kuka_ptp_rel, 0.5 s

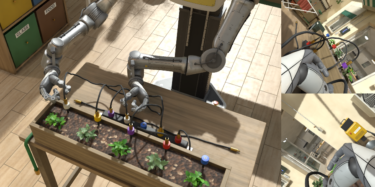R joints 32 33 -7 72 103 -35 25, 808 -262 184, 26 97 -3, 97 -26 -4, 10, tips 17 32 122, 18 70 124, 7 47 76, -11 44 68. L joints 45 2 -65 76 134 101 6, 687 -46 96, 99 -16 1, -16 -98 10, 10, tips 17 -32 122, 18 -70 124, 7 -46 77, -11 -43 71. Torso joints 743. Base. Camera 1452 369 1097, -62 -29 -72, -43 90 1

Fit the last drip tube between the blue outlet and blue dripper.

R: PTP_REL {A1 -0.40, A2 9.22, A3 -5.40, A4 5.77, A5 -8.57, A6 -0.61, A7 8.05}
R: GRIP(11.8)
R: SET_thumb({thumb_x 0.0, thumb_y 1.4, thumb_z 0.2})
R: SET_index({index_x 0.0, index_y -1.2, index_z -0.7})
R: SET_middle({middle_x 0.0, middle_y -0.6, middle_z 4.0})
L: PTP_REL {A1 -5.97, A2 22.30, A3 -2.27, A4 30.73, A5 3.00, A6 -17.61, A7 14.20}
L: GRIP(11.6)
L: SET_thumb({thumb_x 0.4, thumb_y -1.0, thumb_z -0.1})
L: SET_middle({middle_x 0.1, middle_y -1.1, middle_z 0.2})
SET_torso({t1 -0.8})
